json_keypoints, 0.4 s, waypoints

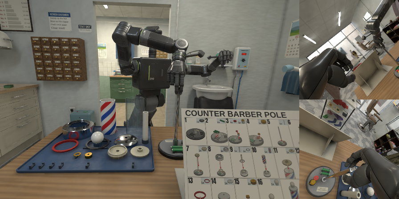R 554 -162 296, -1 -1 -100, 74 -67 0, 21, tips 15 28 125, 24 64 125, 6 64 125, -10 40 62, -21 39 56. L 442 269 426, 48 -51 -71, -39 60 -70, 16, tips 15 -31 124, 21 -62 125, 4 -62 126, -12 -62 122, -28 -65 109. Base. Camera 1067 -584 397, -86 46 -22, 47 88 2
{"right": {"points": [555.1, -161.0, 415.8, 539.3, -148.3, 295.8, 569.4, -175.7, 295.8], "thumb": [14.7, 28.4, 124.6], "index": [24.2, 64.0, 125.2], "middle": [6.4, 64.2, 125.4], "ring": [-10.1, 40.4, 61.8], "little": [-21.3, 39.0, 55.8]}, "left": {"points": [384.9, 330.0, 511.6, 435.5, 279.5, 413.6, 449.5, 258.0, 438.5], "thumb": [15.2, -31.4, 124.4], "index": [20.9, -62.0, 125.4], "middle": [4.1, -62.3, 125.7], "ring": [-12.4, -62.3, 121.7], "little": [-27.7, -65.1, 109.4]}, "base": [0.0, 0.0, 0.000]}

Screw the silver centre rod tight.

{"right": {"points": [554.0, -161.1, 415.8, 536.8, -164.0, 295.8, 570.9, -158.9, 295.8], "thumb": [14.9, 33.1, 124.4], "index": [24.2, 61.1, 125.2], "middle": [6.4, 60.2, 125.4], "ring": [-10.1, 40.4, 66.3], "little": [-21.4, 39.0, 59.3]}, "left": {"points": [385.0, 330.0, 511.5, 435.5, 279.5, 413.5, 449.6, 257.9, 438.4], "index": [20.9, -62.5, 125.6], "middle": [4.1, -62.5, 125.8], "ring": [-12.4, -62.2, 121.8], "little": [-27.7, -65.4, 109.5]}, "base": [0.0, 0.1, 0.000]}
